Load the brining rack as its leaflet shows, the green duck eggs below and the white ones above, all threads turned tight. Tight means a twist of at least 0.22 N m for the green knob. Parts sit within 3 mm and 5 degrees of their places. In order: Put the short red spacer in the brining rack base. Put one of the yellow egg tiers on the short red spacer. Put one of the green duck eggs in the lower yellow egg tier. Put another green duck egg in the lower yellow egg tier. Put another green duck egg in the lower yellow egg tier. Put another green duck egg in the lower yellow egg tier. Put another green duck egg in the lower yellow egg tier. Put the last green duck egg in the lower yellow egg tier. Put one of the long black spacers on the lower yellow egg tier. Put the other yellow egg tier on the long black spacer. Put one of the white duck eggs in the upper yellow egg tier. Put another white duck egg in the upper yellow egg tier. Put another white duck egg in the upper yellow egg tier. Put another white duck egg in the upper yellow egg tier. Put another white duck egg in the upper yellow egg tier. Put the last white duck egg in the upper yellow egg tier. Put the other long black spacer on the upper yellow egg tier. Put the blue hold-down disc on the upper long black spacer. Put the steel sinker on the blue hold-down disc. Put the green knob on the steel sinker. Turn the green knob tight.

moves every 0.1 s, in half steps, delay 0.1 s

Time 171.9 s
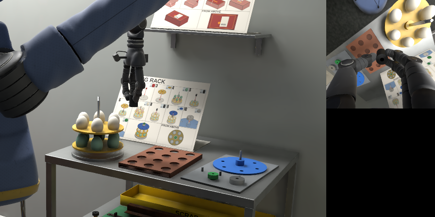C512 R477579693500600500455500589019t500479676i515520677m485522678e514466595

R408452548502486500500m500492497e434460547
R412456544500488500500t500508497
R425462539500492502500t500509497i500495499m500491497
R442472529500494502500i500495498
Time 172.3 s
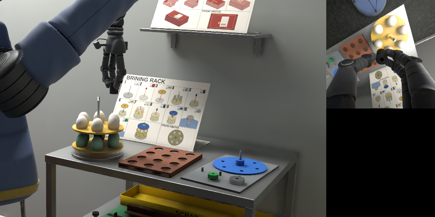C512 R455568704500600500446500584020t500479676i515520678m485522678e499456605

R461480520i500494498
R477488511t500510497
R489494505502500500500
hold
